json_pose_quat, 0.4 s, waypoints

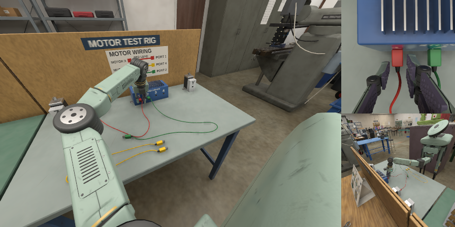R 862 -299 938, 33 -4 -94, -21 -98 -3, 28. Base. Camera 224 -53 1340, 62 -48 -62, -61 -79 0
{"arm": {"position": [0.862, -0.299, 0.938], "rotation": [0.001, 0.980, -0.106, 0.171], "gripper": 0.028}, "base": [0.000, 0.000, 0.000]}

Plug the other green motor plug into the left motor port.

{"arm": {"position": [0.843, -0.291, 0.958], "rotation": [0.000, 0.980, -0.104, 0.171], "gripper": 0.021}}
